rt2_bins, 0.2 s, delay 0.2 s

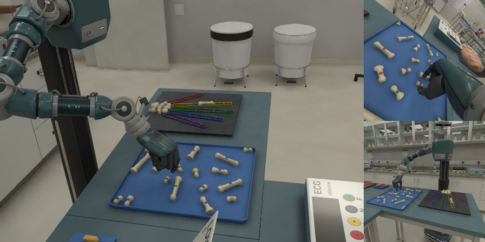R 518 -227 48, -1 2 -100, 98 18 0, 15, tips 15 26 124, 15 68 125, 7 44 75, -10 40 66, -21 39 59. Base. Camera 1037 -984 687, -45 76 -47, 87 48 -6

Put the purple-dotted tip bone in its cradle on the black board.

0 128 128 126 127 128 127 217 128 128 128 128 128 128 128 128 128 128 128 128 128 128 128 128 128 128
